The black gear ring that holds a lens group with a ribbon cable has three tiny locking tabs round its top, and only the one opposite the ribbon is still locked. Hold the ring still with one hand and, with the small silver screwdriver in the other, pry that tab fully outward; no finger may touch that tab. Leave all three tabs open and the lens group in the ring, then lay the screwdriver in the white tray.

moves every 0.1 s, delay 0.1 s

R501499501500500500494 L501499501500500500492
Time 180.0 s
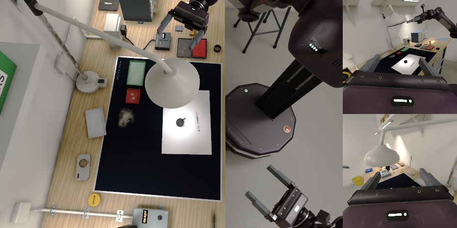C570 R503658369445507417417503555110e590705446 L564679262433507574572528563110e684654250

R502503499501500499500 L499501505499501499500
R504509496503500498478 L496504510497502497470
R508520492506500497500 L490509521493504495500
R512531487509500495460 L484514532489506492460
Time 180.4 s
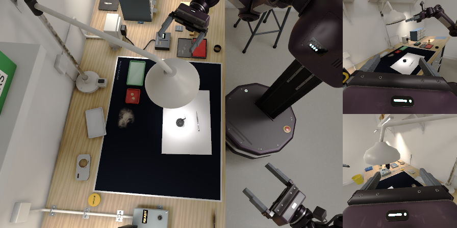C570 R504661367445511417417503555106e590704447 L562681265435512575574528561106e682653250

R515540484512501493469 L480517540487508489460
R517546481514501492473 L478520545485510488460
R519548480514501491500 L477522546484510487460
R519549480514501491500e498500499 L477523545484509487466
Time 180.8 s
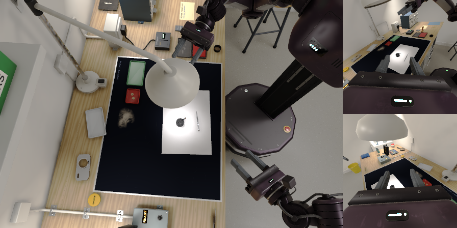C570 R510679359447532422418502557057e593703449 L553689283449537578586526544049e669647249

R519548480513500492500e497502496 L479525543485509488500
R520548479512500493500e497503494 L480529542486509489500
R519548480513500492500e494505492 L480532540488508490500
R518548480513500492500 L481534538489507491500
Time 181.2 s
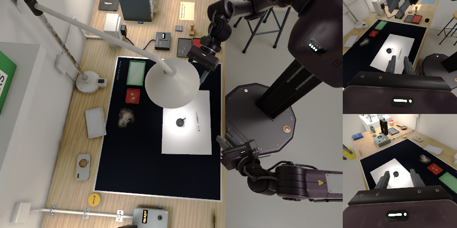C570 R518701350452553431418501558057e594704448 L543702302468561573595517527022e646640253

R512545481510500494500 L482535537490507492500
R504540483 L482535537490507492500
R500531488 L482536537489507491500
R498520494 L484538535488507490500
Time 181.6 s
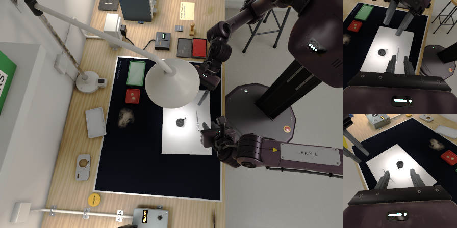C570 R522721341456565438418500558057e594706444 L535718318486575565599507514022e623640267

R498509497 L487537529491505493500
R500503499 L492536521
L498531511
L501521505500500501500
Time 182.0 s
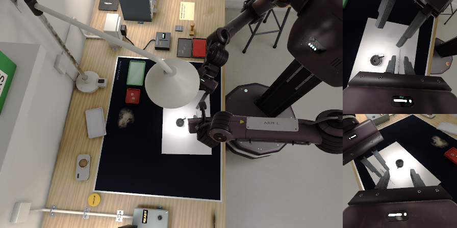C570 R520725341456564437418500558057e595706444 L529735330496582557600499507022e606645288

L502511502
hold
hold
hold
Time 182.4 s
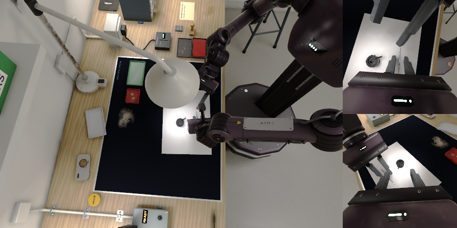C570 R521725340456564437418500558057e595706445 L529739330496582557600500507022e605649291

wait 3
R502498500
L503498500
hold
hold
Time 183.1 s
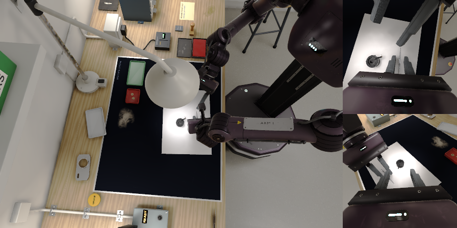C570 R521724340456564437418500558057e595706445 L529739330496582557600500507022e606649290

hold
L502501500
L502503500
L502504500
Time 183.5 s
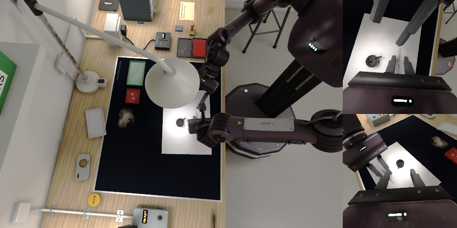C570 R521725340456564437418500558057e595706445 L530739330496582557600500507022e606649290

L503505500
L502505500
L502503500
L502501500
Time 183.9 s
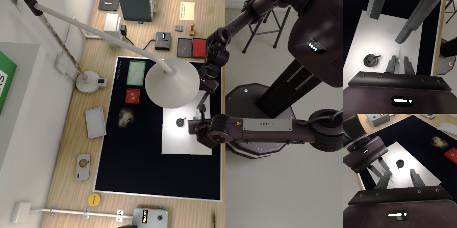C570 R521725340456564437418500558057e595706445 L530742330496582557600500507022e606650291

L502501500
L502501500
L502501500
L501501500
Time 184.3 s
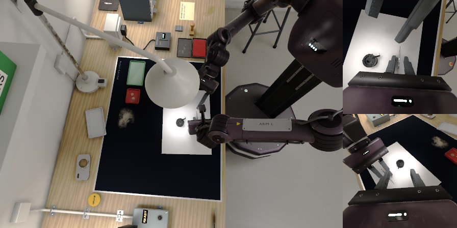C570 R521724340456564437418500558057e595706445 L530742330496582557600500507022e606651291

L502501500
L502501500
L502502500
R501499499 L502503500
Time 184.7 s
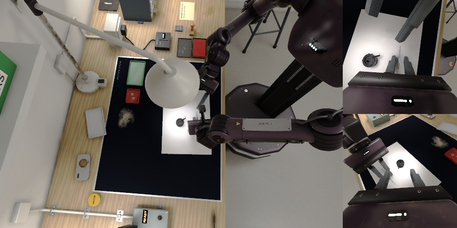C570 R521724340456564437418500558057e595706445 L530743330496582557600500507022e605651292

L502504500
R501500500 L502499500
hold
hold
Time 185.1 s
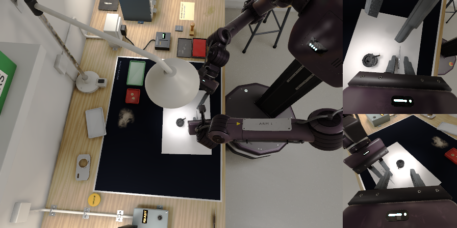C570 R521725340456564437418500558057e595706444 L530743330496582557600500507022e605651292

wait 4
L502499500500500500490
L502499500500500500490
L502499500500500500490
hold
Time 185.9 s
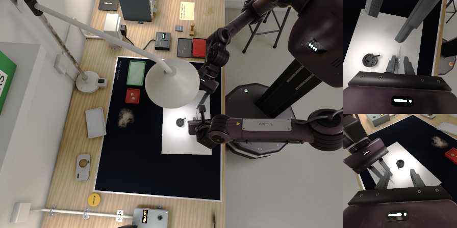C570 R521725340456564437418500558057e595706445 L530743330496582557600500507022e605651291

L502499500500500500494
L501499500500500500494
hold
L502499501
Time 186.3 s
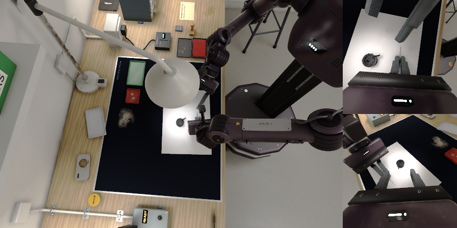C570 R521725340456564437418500558057e595706445 L530743330496582557600500507005e605651292

hold
hold
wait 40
L502498500
L502496500
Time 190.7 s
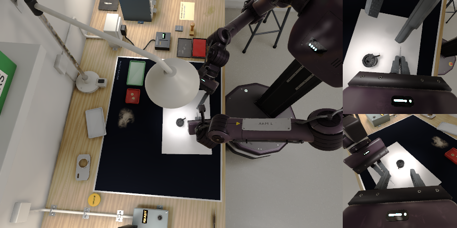C570 R521725340456564437418500558057e595706445 L530743330496582557600500507005e605651292

L502492500
L502486500
L501481499
L501480500
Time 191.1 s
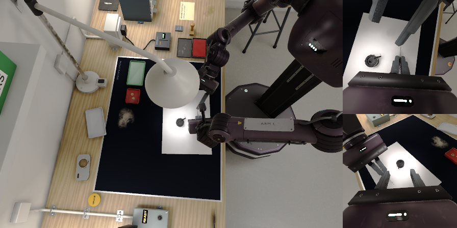C570 R521725340456564437418500558057e595706445 L530738330496582557600500507005e606649290

L502482500
L502489500
hold
hold
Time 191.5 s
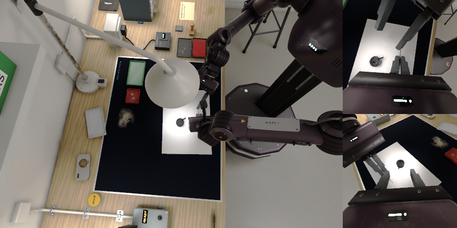C570 R521725340456564437418500558057e595706445 L530732330496582557600500507005e607644288

L501498499501496498500
L500497499502490495500
L499495498503482491500
L498494498504475487500
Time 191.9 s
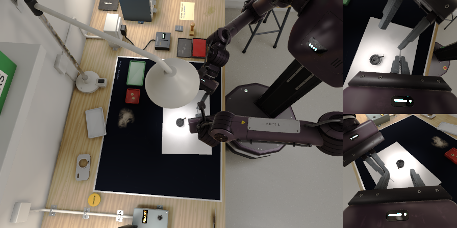C570 R521725340456564437418500558057e595706445 L529732330494581558598494518005e607645287

L497493497504471485500
L496493497505469483500
L496492497506468483500
L496493496505467483500
